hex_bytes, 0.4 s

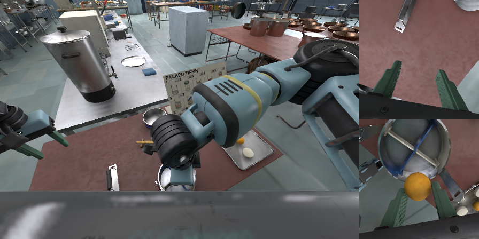R 24 391 130, 18 98 6, 3 -7 100, 39. L -399 342 179, 0 100 0, -77 0 -63, 56. Base. Head 0 49. Camera 588, 0 75 66, 100 0 0

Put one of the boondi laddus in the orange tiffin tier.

84F7E195D7FB8047F6AAB8008008008008008007EC800800800800800
